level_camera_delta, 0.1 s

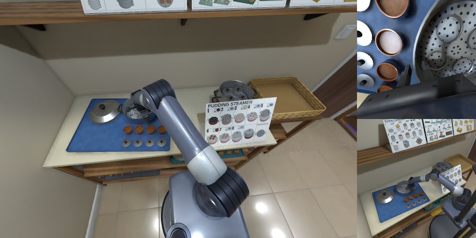R -227 762 539, 0 100 0, -51 0 86, 29. Base. Head -6 54. Camera 1592, 0 81 58, 100 0 0

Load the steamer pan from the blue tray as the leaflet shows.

R500500500500500501500 B500500500 E500500
